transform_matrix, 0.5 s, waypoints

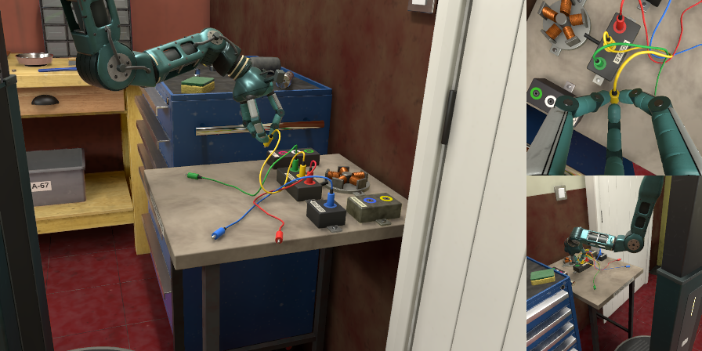R 455 183 909, 29 -27 -92, -94 -26 -22, 11, tips 0 -14 152, 13 8 153, -10 6 151. Base. Camera 338 -949 1246, 9 93 -36, 100 -9 3
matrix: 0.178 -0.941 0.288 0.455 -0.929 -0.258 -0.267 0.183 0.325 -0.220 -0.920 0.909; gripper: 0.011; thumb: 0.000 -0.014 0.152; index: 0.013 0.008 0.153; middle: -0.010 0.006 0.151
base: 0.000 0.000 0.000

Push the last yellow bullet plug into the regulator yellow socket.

matrix: 0.242 -0.894 0.378 0.462 -0.868 -0.373 -0.328 0.187 0.434 -0.249 -0.866 0.836; gripper: 0.000; thumb: 0.000 -0.011 0.150; index: 0.008 0.005 0.150; middle: -0.008 0.005 0.150
